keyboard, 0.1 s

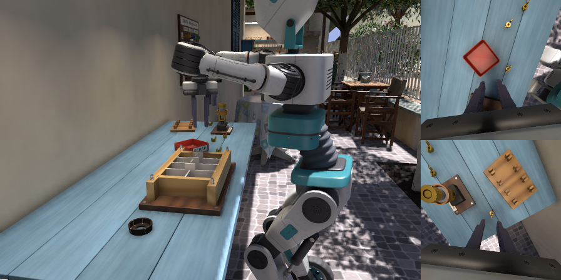R 3 273 1785, 0 100 0, -66 0 75, 33. L -42 270 1226, -1 100 0, 98 1 22, 33. Base. Camera 403, 0 26 96, 100 1 0

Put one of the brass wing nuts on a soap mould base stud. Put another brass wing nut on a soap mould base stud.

R> a1 f9 L> d5 w18 e4
